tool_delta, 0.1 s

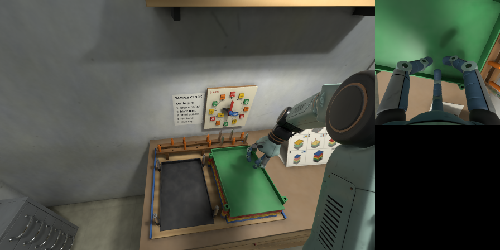R 309 560 391, -26 96 -5, 15 9 98, 24, tips 0 -20 147, 18 10 147, -17 10 147. Base. Head -8 40. Camera 710, 0 65 76, 100 0 0

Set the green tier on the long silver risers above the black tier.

R458494491501505517499t500501499i500500499m500500500 B500500500
